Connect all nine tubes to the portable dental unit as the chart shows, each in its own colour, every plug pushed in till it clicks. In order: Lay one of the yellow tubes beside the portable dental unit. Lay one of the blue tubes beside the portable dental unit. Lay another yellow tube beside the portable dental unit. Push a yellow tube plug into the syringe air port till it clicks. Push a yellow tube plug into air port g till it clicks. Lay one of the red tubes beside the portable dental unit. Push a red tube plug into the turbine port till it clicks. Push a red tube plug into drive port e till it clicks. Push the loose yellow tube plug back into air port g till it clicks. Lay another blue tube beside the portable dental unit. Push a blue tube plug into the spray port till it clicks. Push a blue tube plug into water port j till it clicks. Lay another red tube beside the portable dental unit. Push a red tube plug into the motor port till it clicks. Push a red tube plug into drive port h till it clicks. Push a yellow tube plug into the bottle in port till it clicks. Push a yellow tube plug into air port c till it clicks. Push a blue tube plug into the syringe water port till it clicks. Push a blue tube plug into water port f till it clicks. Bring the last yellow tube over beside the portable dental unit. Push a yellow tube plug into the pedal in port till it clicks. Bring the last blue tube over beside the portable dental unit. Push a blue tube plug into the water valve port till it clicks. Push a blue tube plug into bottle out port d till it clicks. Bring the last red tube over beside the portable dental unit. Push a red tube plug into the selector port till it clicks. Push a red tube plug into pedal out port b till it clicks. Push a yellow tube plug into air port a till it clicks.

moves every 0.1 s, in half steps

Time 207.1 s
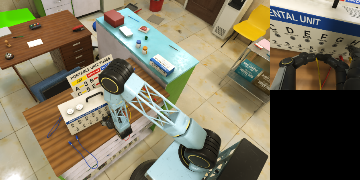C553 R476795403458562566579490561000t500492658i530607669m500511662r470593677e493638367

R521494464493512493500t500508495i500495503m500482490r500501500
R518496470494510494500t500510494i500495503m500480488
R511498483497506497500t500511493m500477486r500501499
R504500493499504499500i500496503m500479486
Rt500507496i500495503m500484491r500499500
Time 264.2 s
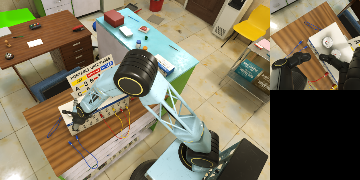C553 R426762378461590517502482598023t500476658i530625657m500522660r470624657e510601341

R431498497504466487500
R431500497504466487500
R431498500503466489500
R431500497503466489500
R432500498503466489500
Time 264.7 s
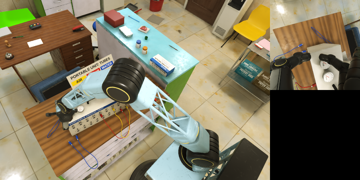C553 R407762377468594509467481593023t500476658i530625657m500522660r470624657e501610339

R431500497501466490500
R429500499500466492500
R429502499500466492500
R431506500498466493500
R429520499498464493500
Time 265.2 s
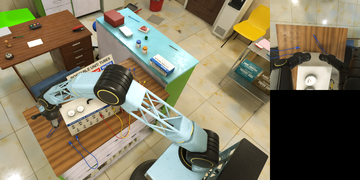C553 R388762376476597499437485576023t500476658i530625657m500522660r470624657e492624346

R429536501500466494500
R439564503499472496500
R452586504499480499500
R469600506499488501500
R483602509
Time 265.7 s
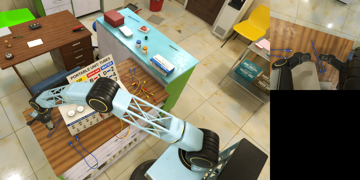C553 R375783377481598494422489562023t500476658i530625657m500522660r470624657e481651352

R492602509
R492596509
R494578506
R499554504
R500526503
